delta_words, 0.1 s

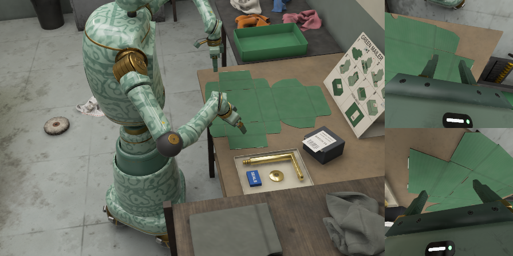R 104 1213 1387, 32 88 35, -68 -5 74, 110. L 41 1175 1781, 2 100 -9, -3 9 100, 50. Base. Camera 1282, -4 66 75, 100 6 0

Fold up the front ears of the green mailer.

R left 14 up 3 away 5 cw 9 tipleft 9 L right 0 B500500500
